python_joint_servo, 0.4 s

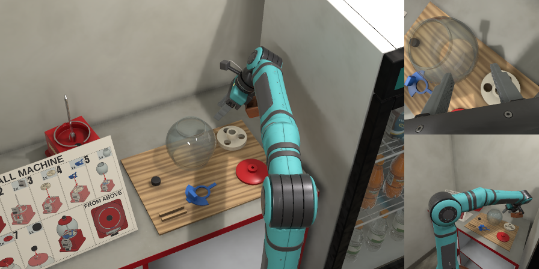R joints 19 -1 102 34 80 99, 657 -77 167, 20 51 -84, 84 -53 -12, 56. Base. Camera -682 507 1569, 65 -25 -72, -35 -94 2
arm.servo_j([0.331, -0.020, 1.779, 0.585, 1.388, 1.722])
arm.gripper.move(0.056)
base.move(0.000, 0.000, 0.000)

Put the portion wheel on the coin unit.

arm.servo_j([0.426, -0.066, 1.981, 0.721, 1.035, 1.686])
